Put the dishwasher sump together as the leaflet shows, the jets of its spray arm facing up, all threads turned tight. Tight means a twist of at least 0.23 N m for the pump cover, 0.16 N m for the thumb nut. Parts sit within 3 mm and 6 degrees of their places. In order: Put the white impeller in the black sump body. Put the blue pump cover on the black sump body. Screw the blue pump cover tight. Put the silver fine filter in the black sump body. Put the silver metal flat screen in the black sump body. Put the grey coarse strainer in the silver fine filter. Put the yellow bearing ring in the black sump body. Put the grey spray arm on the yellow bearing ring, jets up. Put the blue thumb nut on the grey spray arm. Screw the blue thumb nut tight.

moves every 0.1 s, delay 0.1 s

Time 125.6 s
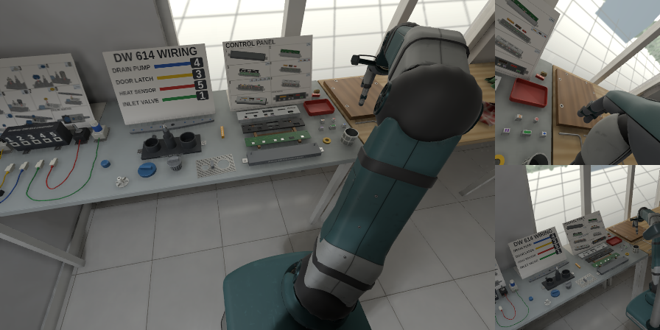C551 R600600419501600500541500591096t515488623i521606624m504606625e554537312

hold
B500500505
B500500517
B500500534
R499500500 B500500550
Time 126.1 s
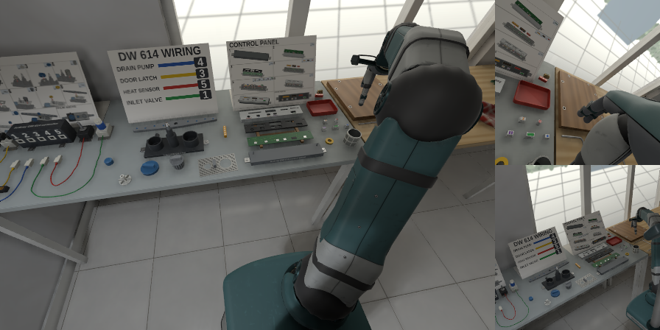C551 R600600419501600500541500591096t515488623i521606624m504606625e555537312

R498500500 B500500562
B500500570
B500500572
R500500500 B500500571
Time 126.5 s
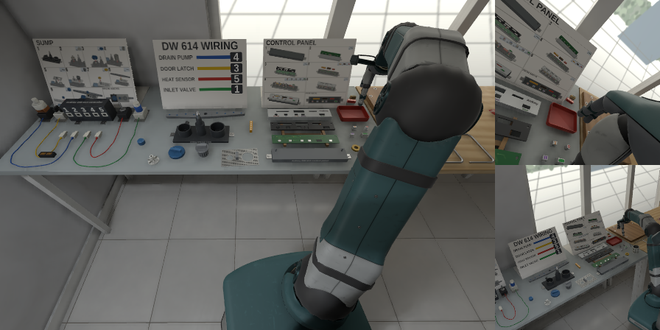C551 R600600419501600500541500591096t515488623i521606624m504606625e554537312

B500500563
B500500553
B500500538
R501500500 B500500522
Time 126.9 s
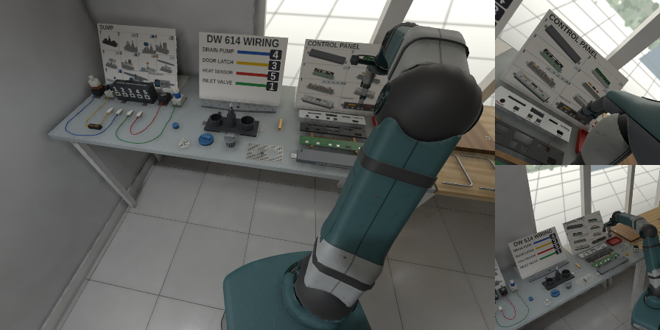C551 R600600419501600500541500591096t515488623i521606624m504606625e554537312

B501500510
R502500500 B504500514
R500500500 B509500529
R498500501 B514501546
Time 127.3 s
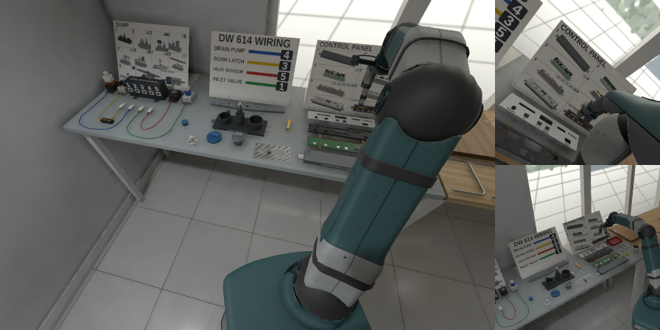C551 R600600419501600500541500591096t515488623i521606624m504606625e554537312

B517501559
B520501567
R500500500 B521501573
B522502576
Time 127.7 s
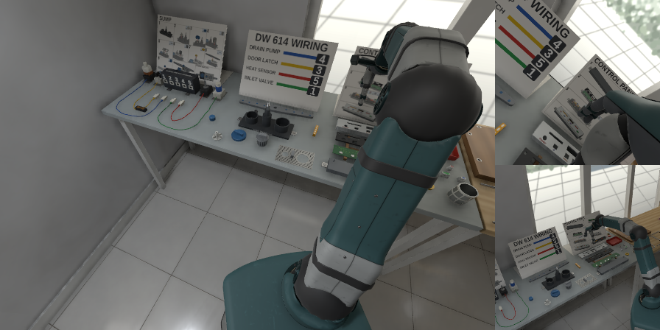C551 R600600419501600500541500591096t515488623i521606624m504606625e554537312

R499500500 B521502574
B520501566
B517501556
B513501545
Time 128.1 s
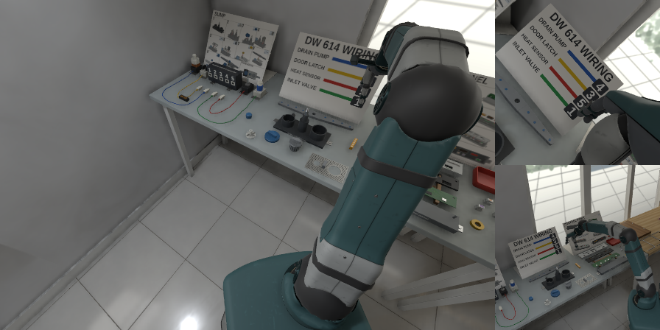C551 R600600419501600500541500591096t515488623i521606624m504606625e554537312

R500500500 B509500531
R501500499 B504500513
R502500499
hold
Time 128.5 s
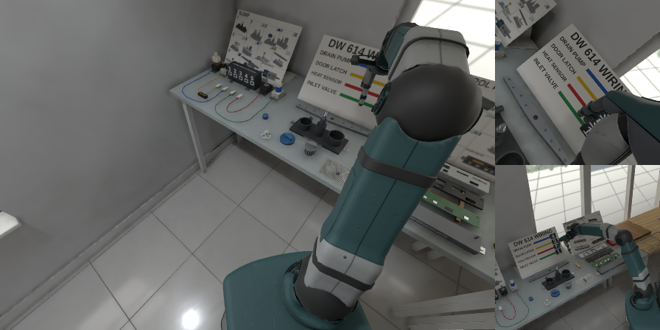C551 R600601419501600500541500591096t515488623i521606624m504606625e554537312

hold
hold
hold
R482500501504497498500t500504501i500496501m500495500
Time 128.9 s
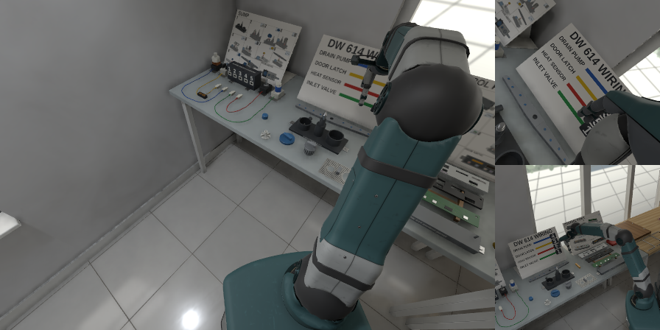C551 R600600419501600500541500591096t515488623i521606624m504606625e554537312

R465501503509494496500t500512501i500488501m500488500
R454502503513492495500t500510501i500486501m500488500
R453505502515492495500t500512500i500489500m500488500
R452508503515492495500t500511500i500489500m500488500
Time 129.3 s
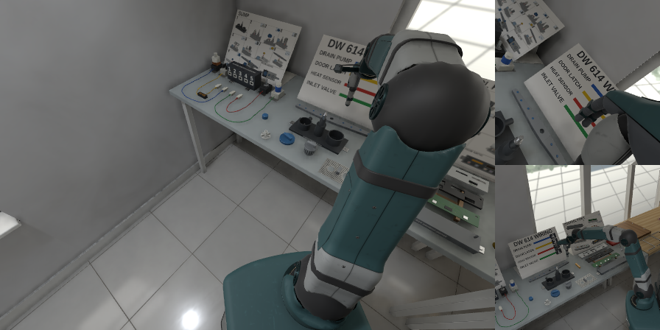C551 R582602421507598519530480593074t515502624i521590626m504591625e547532304

R450509503515491496500t500512500i500489500m500488500
R448511505511491498500t500512500i500489500m500488500
R447514506507490499500t500511500i500489500m500488500
R447517507503490500500t500510500i500488500m500488500
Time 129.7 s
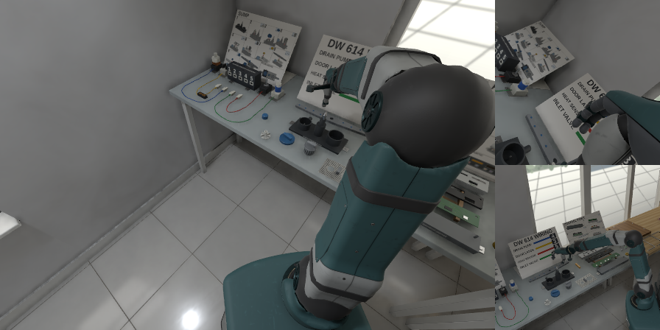C551 R564606423508594533518466592049t515514624i521578626m504578625e542530299

R447519507501490500500t500510500i500494500m500495500
R448522507500490501500t500508500i500494500m500495500
R449525506499491501500t500503499i500495499
R452529507497491501500t501512497i500488497m500492498
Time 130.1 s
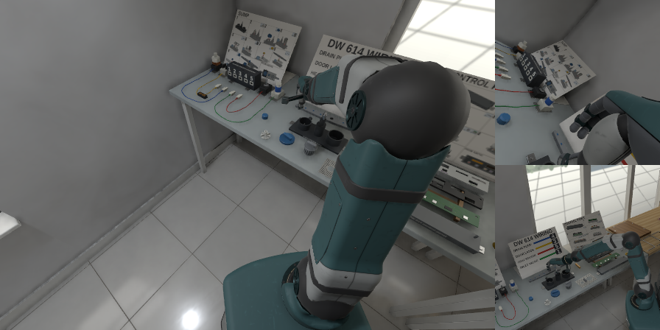C551 R541616426502594534504466594029t515524624i521567625m504569625e539532304

R455532507495491500500t500504499i500497499m500498499
R459535507490492500500t501511498i500495499m500497499
R464538507486494500500t499495502i500506502m500502501
R471541507483495500500
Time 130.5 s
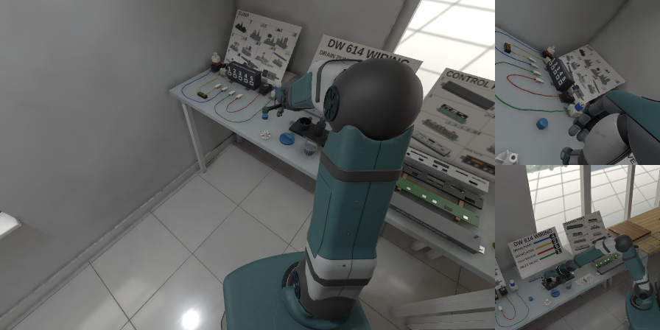C551 R526631428500598519494481598021t516530624i521565625m504567625e536536315

R477542506483496500500
R484538504486498500500i500502500
R491532502490499500500
R496519500
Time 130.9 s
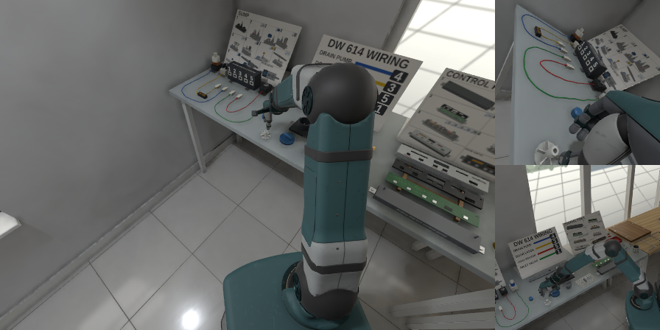C551 R520645429500600501492499600028t515525625i521568625m504568625e533544327

R499507500
hold
hold
R500507500t500507500i500495500m500495500
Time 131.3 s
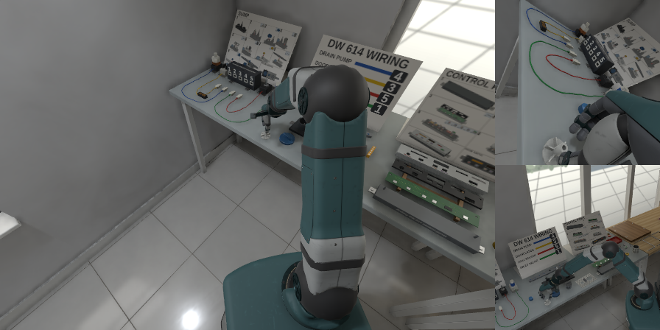C551 R520647429500600500492500600028t515525625i521568625m504568625e533545328

R500514499
R500516499t500507500i500495500m500495500
R500512500t500506500i500495500m500495500
R501506500t500506500i500495500m500495500
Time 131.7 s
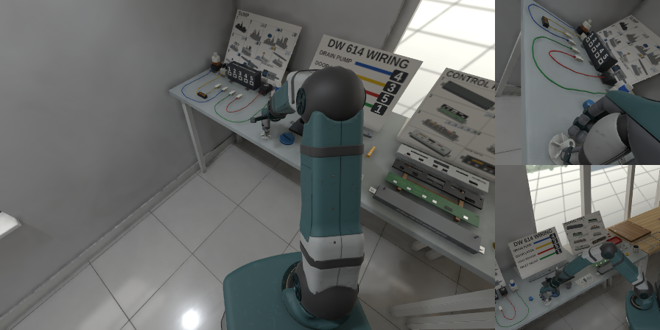C551 R520652429500600500492500600014t515533625i521562625m504562625e532547330

Rt500506500i500495500m500495500
R500500500t500506500i500494500m500495500
Rt500502499i500498500m500499500
Rt501508497i500496498m500498499
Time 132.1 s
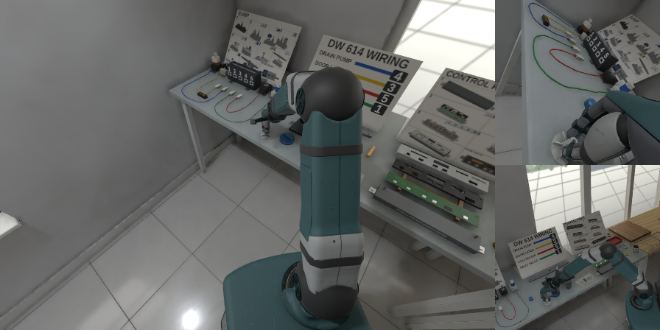C551 R520653429500600500492500600007t514536626i521558626m504558626e532547331

Rt502514495i499493497m500497498
R501498500t502517494i499490496m500495498
R502485500502500500500m500495497
R506470500505501500500i499489496
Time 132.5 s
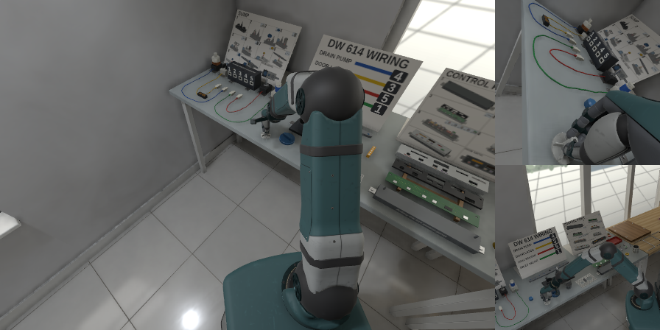C551 R521649429500600502492498600004t514539624i521558625m504558625e533546329

R518462500510503501500
R530465501515505501500m501495498
R542475504517508500500
R549486507514509500500
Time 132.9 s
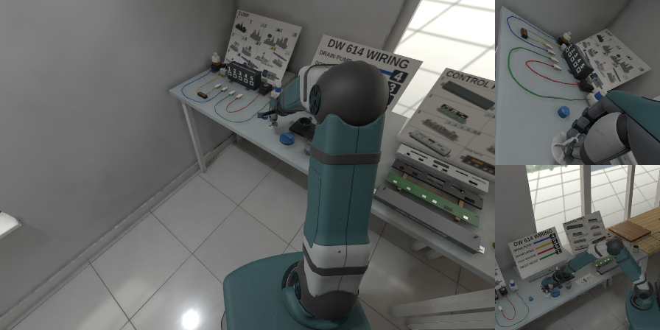C551 R534637431500597522500478597004t514539624i521558625m504558625e537539321

R553494513503510500500
R554498518492509500500
R553499521485509501500
R549501519484508502500
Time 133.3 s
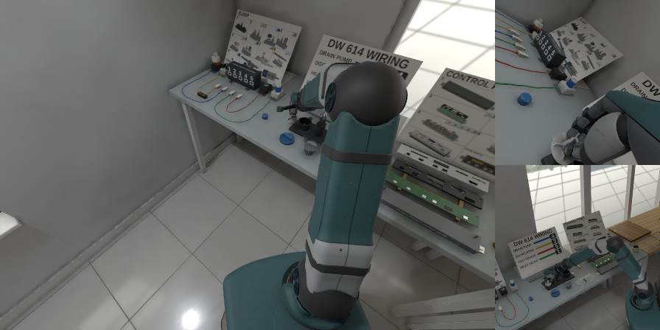C551 R555636438501599511513489599004t514539624i521558625m504558625e543543325

R538507514487506502500
R526512509491504501500
R514510505
R506504502
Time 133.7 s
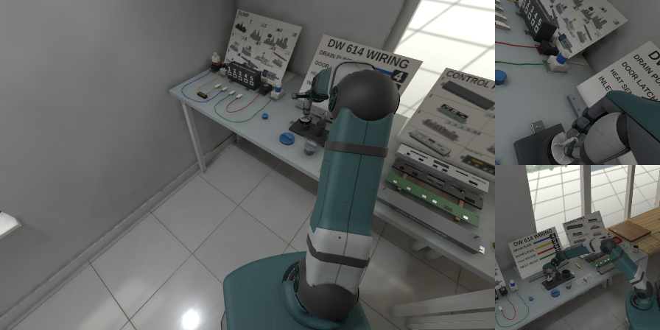C551 R563639441500600499518501598004t514539624i521558625m504558625e548549333

hold
hold
R500507499
R500514499
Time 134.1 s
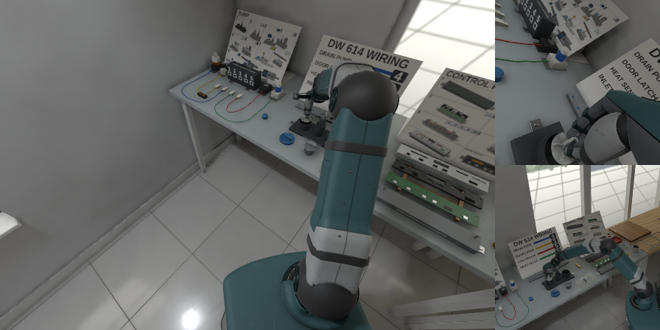C551 R564640441500600500518500598004t514539624i521558625m504558625e548550333

R500518500t504515495
R500516500
R500513500
R500510500t502511496i500492497m500496498
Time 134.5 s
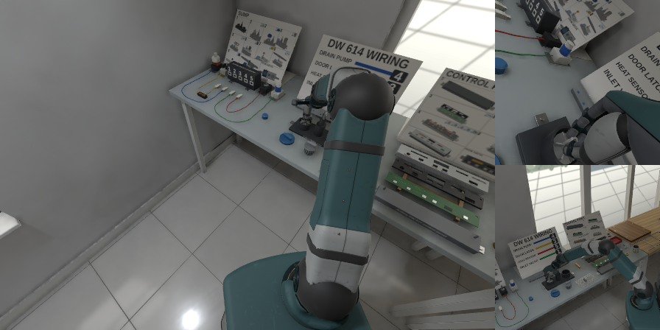C551 R564647441500600500518500598004t515539624i521558625m504558625e548552335

Rt500504499i500497499m500499500
R500501500t500499500i500501500m500501500
R500497500t500497500i499503500m500504500
R500496500t500497500i499503500
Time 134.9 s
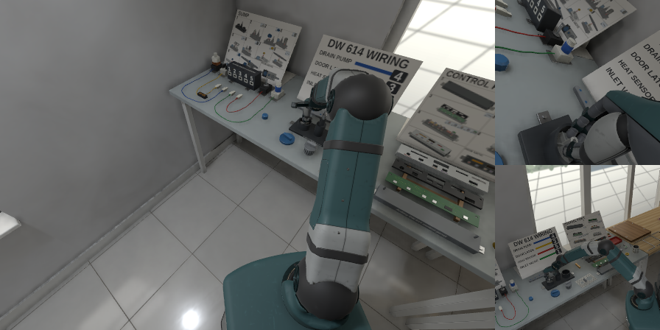C551 R564648441500600500518500598008t515536625i521560626m504559625e548552336

R500497500
Rt500497500i500501500
Ri500499500m500499500
Rm500499500
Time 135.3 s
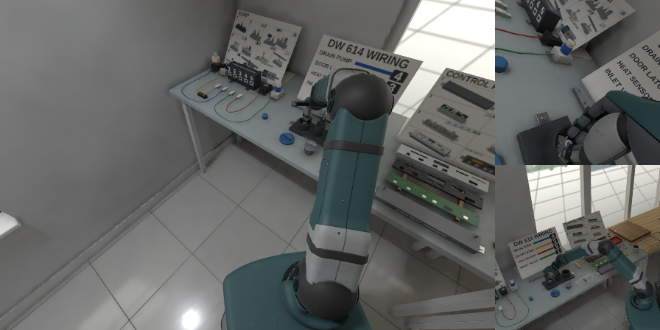C551 R564647441500600500518500598013t514533625i521561625m504561625e548552336

R499497499t501494500i500505500m500505500
R495484495503499499500t501483500i500517500m500516500
R488472489506497498500t500472500i500528500m500526501
R476475477510494496500t500471500i500528500m500528501
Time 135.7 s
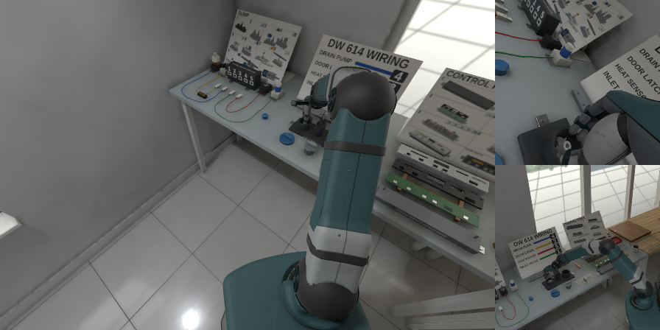C551 R561640438502600506515494599054t515513625i521582626m504581626e547548331

R465490468511491496500m500520500
R460506466503490496500m500510499
R463517471493490497500
R473526481489492498500
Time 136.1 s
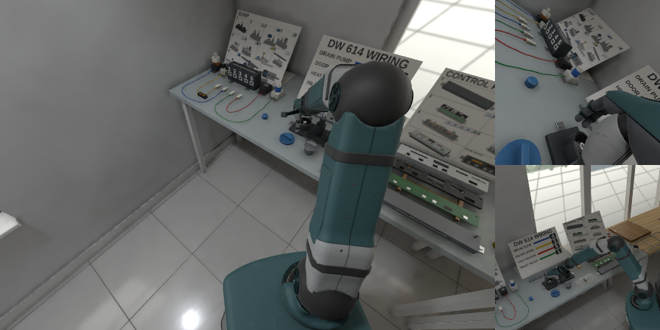C551 R546643425506600508501492600082t515498625i521595626m504595625e541540322

R482528489489494498500
R491519495493496499500
R496507499
hold
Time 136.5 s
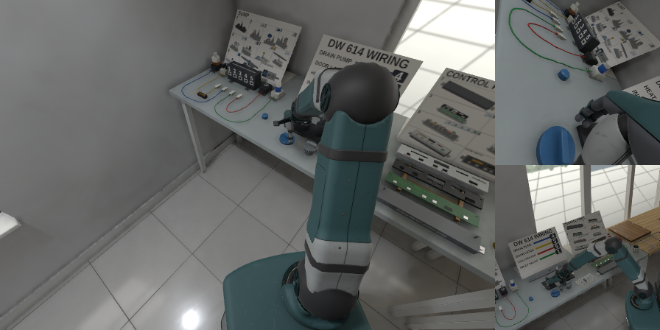C551 R543649423507600500496500600082t515498625i521595626m504595625e540542325

hold
R500510501
R500519501t500503500i500496500m500495500
R500521500
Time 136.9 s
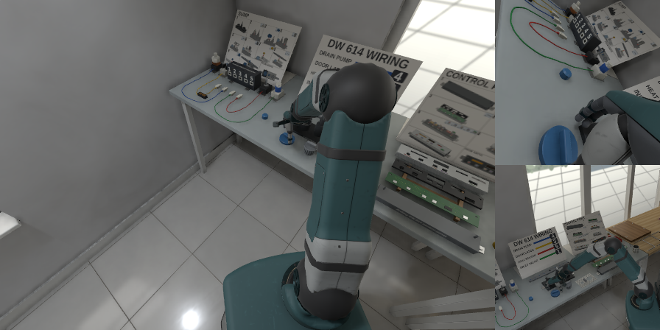C551 R543653423507600500497500600081t515499625i521594626m504594625e540544327

R500516500t500503500i500496500m500495500
R501509500t500503500i500496500m500495500
Rt500503500i500496500m500495500
Rt500503500i500496500m500495500
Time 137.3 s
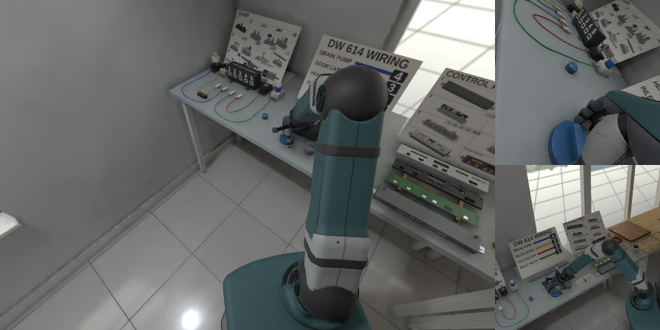C551 R543657423507600500497500600071t515503625i521589626m504588625e540545329

R500501499t500503500i500496500m500495500
Rt500503500i500495500m500495500
Rt500503500m500495500
Rt500503500i500495500m500499500
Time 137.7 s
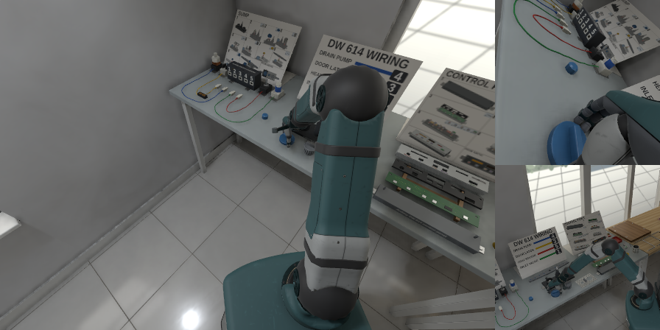C551 R543657423507600501497500600065t515505625i521587625m504582625e540545329

Rt500498500i500495500
R501499500m500501500
R501489500501501500500i500495500
R503476501503501500500i500495500
R510466506508503500500t500499500i500499500
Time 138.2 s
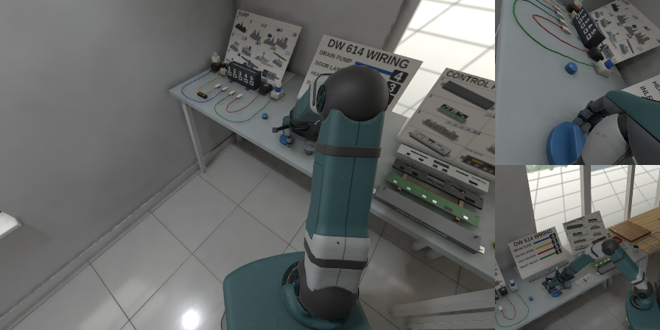C551 R544653423507600502497498600065t515503625i521581625m504583625e540543326

R519464512511504500500t500507500i500497500m500497499
R527470521509506500500t501516500i500492499m500495499
R532479528503506500500t501522499i500488499m500493499
R534491532495505500500t501519499
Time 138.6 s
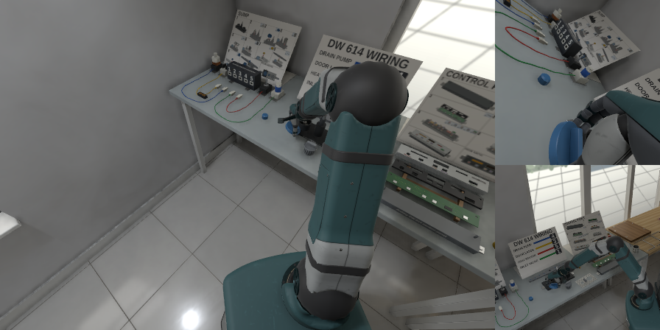C551 R552641430507599513504487599060t515506625i521582625m504580625e543542324

R532500530490504500500t501519498i500484498m500494499
R525507523491502500500t501519498i499482497
R516512514494501500500
R508509506497501500500t502520499i499483498
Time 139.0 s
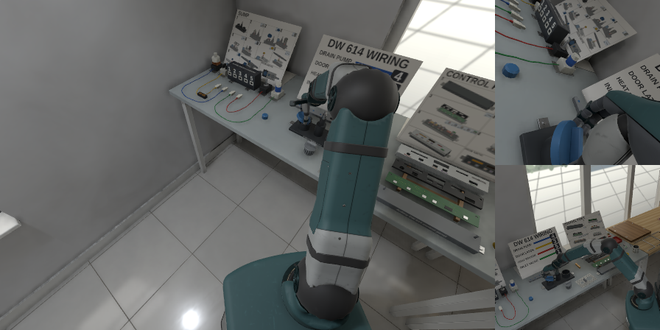C551 R563642440507600501508498600058t514507624i521581625m504578625e547550334

hold
hold
hold
R500501500501494496500
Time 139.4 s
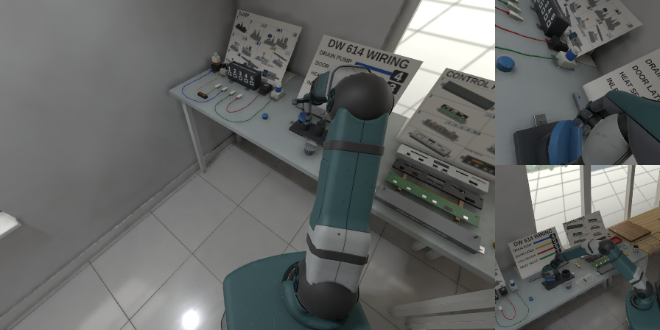C551 R564643442507600499509500600058t517506625i521581625m504577624e548551335

R499500500501488491500
R499500500502485489500t498521499i499484498m501497500
R499501500503486488500
R499502499504486488500
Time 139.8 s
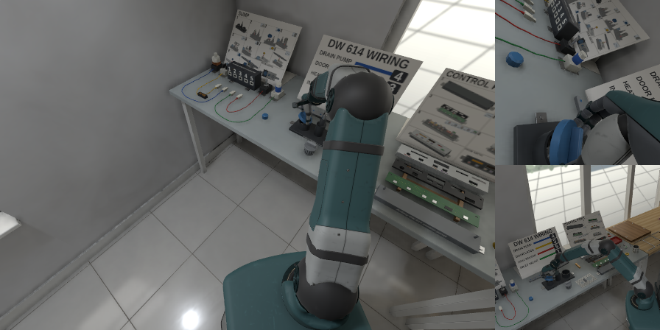C551 R564643442518598503493498600058t517506625i521581625m504577625e547550334

R499504499504486488500
R499505499505487488500
R500506499506487487500
R501507499507488487500t497521498
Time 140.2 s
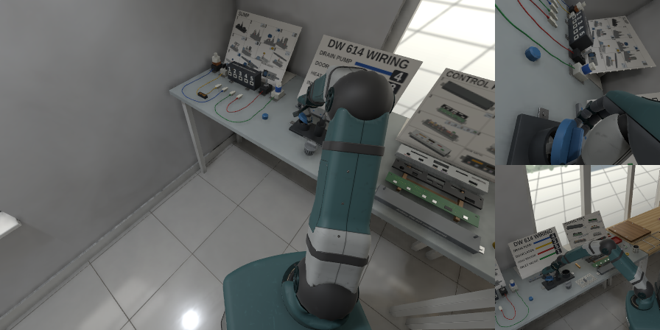C551 R564643442533593514474495597057t518506625i521581625m505575625e546549333

R501508499507489488500
R501507500504493492500
R501505501
Rt496519499m500499500
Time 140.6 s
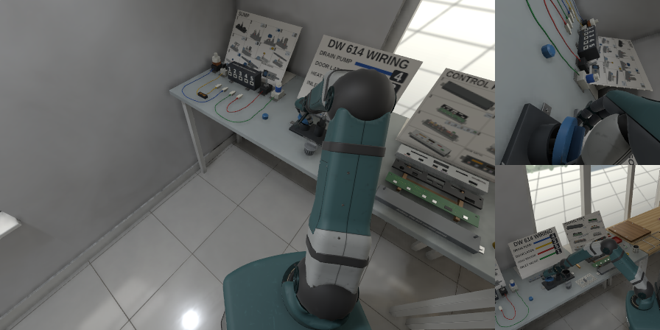C551 R564644442543587525462493592056t518507624i521582625m505574624e546548332

hold
R501503501
R501500501
R500496501501499499500
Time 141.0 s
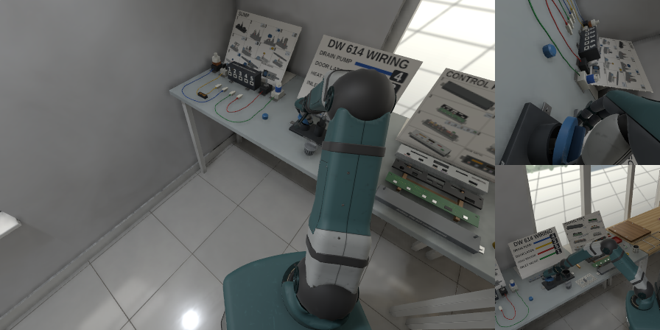C551 R564644442543587525462493592056t517507625i521582625m505573624e546548332

R500498500503495494500
R499503500504491489500
R499506500506489485500
R500508500507489485500
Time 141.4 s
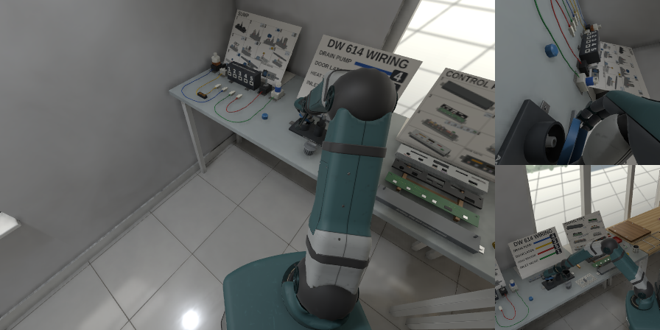C551 R564643442550579534452494587055t513507624i521582625m505573624e545547331

R501508499507490485500
R501509500507491485500t502519499
R501508501505494490500
R500504500t504520498i500481497m500497499
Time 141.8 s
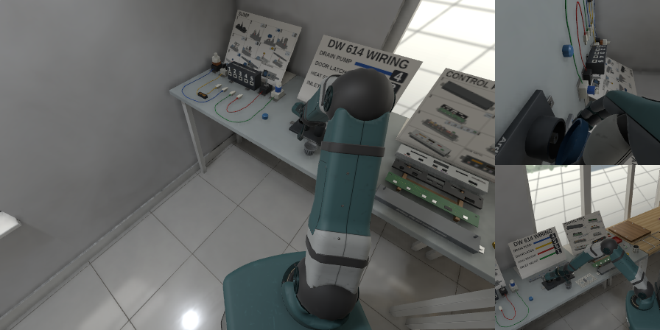C551 R565645442559566546441496581053t512509624i521581625m505573624e545548332

Rt504520498i500481497
hold
R500500500
R502499502501501500500
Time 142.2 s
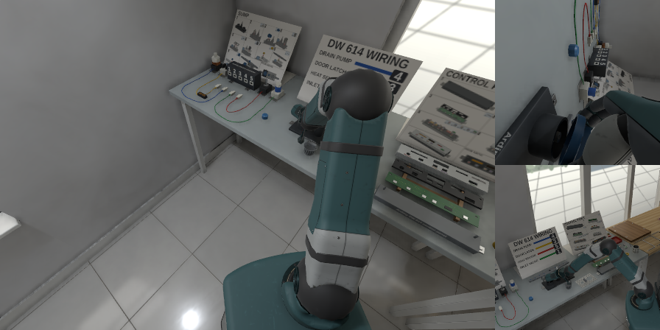C551 R565645442559565548440496580051t513510624i522581626m505570623e545548332

R504498504501501501500
R505500505502502502500
R505503505503502503500
R504507503503502502500
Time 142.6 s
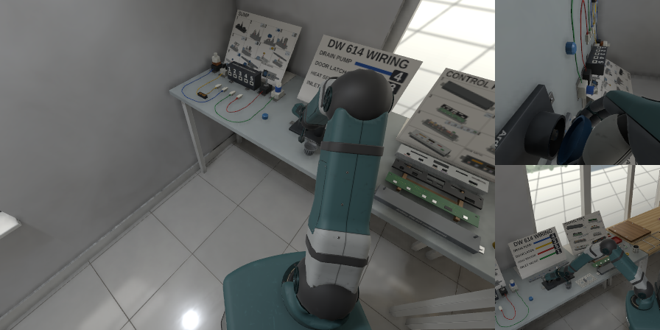C551 R566644443559565548442493581050t514510624i522580625m505570623e545549333

R502509502502501501500t504518498i498481497
R499508499t504518498i498480496m500496500
R499509499
hold
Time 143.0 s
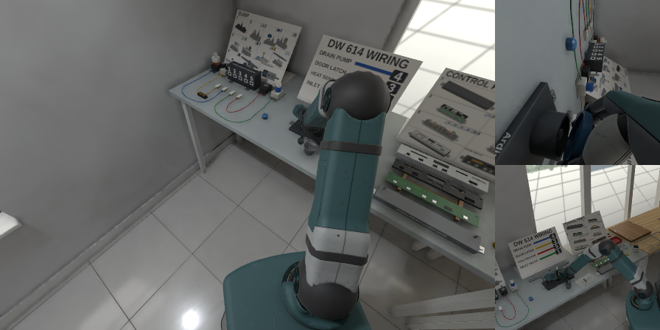C551 R567647444559565549443490582044t514514624i520577625m505569623e546551335

Rt503514499i500486498m500499500
Rt501505500i500496500m500500499
Rt500499500i500502500m500502500
Rt500497500i500504500m500504500
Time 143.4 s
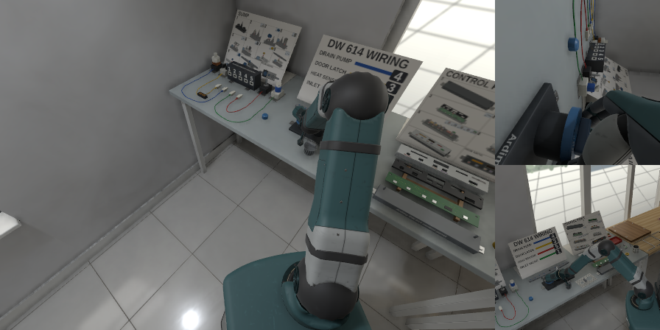C551 R567648444559565549443490582044t515514624i520577625m504568623e546551335

R499501500t500495500i500505500m500506501
Rt500488500i501512500m500517502
Rt500492500i501509500m500517501
Rt501497500m500512501
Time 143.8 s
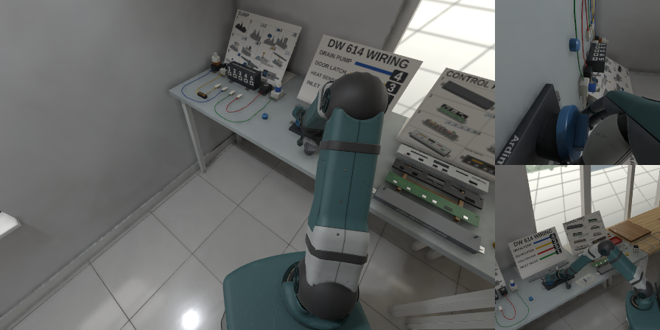C551 R566649444559565548443490582063t514505624i521586625m504580625e546551335

Ri500501500
R499499499498502504500t501500500i500501500m500503500
R498498498494505509500t500499500
R497498498491507513500t500496500i500504500m500505500
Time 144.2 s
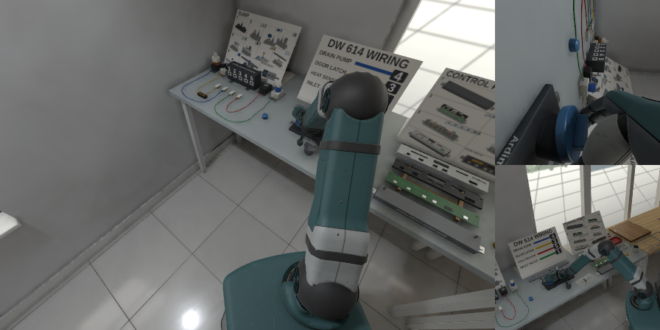C551 R566649443557568546445490583070t515504624i521589625m504589625e545550334

R496498498490508515500
R496499498490510515500
R496499498491511515500
R496499499493511515500
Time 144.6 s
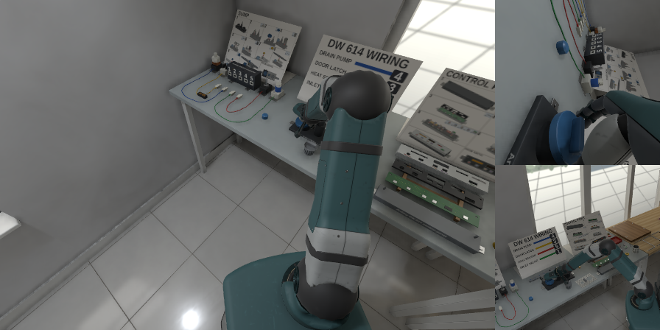C551 R564649442544586527460492591077t515501624i521593625m504593625e545550333

R496499499494512514500
R497499498494513514500
R498499498495513514500
R498499499497511511500
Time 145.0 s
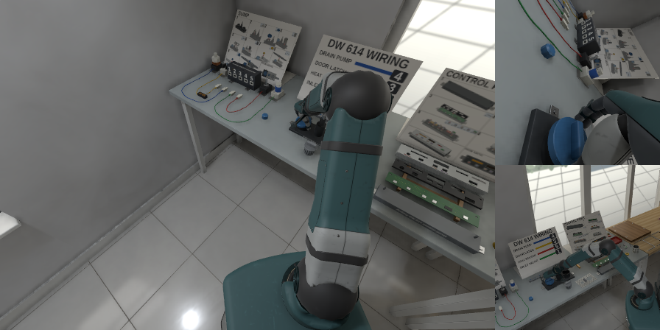C551 R562648440531594514476493597078t515501624i521593625m504593625e546550334

hold
hold
R500501500500500500500
Rt500505500i500495500m500495500
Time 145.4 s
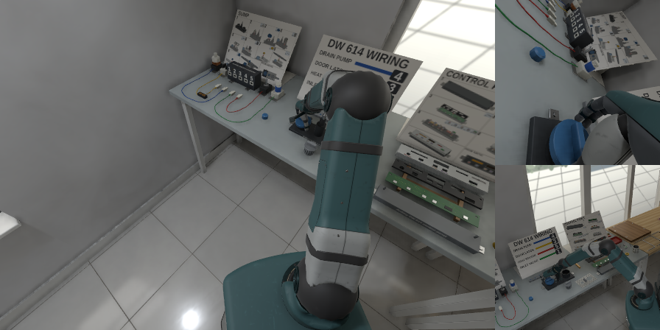C551 R562648440525596511484493598078t515501624i521593625m504593625e546550334

R500500500
Rt500505500i500495500m500495500
Rt500505500i500495500m500495500
Rt500505500i500495500m500495500
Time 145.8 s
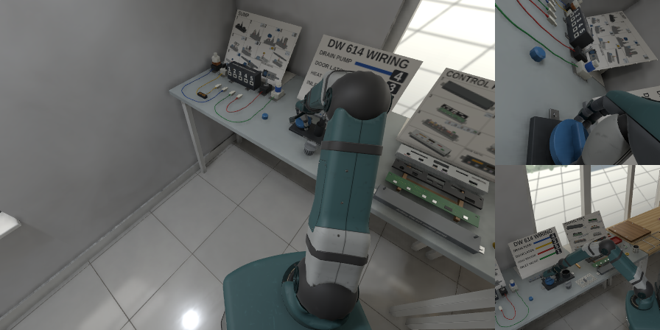C551 R562649440525596511484493598067t515506624i521588625m504588625e546550334

Rt500505500i500495500m500495500
Rt500499500i501500500m500495500
Rt500504500i500498500m500499500
Rt500512500i500493500m500498500
Rt501521498i499488499m500495499
Rt501521498i499487499m500494499
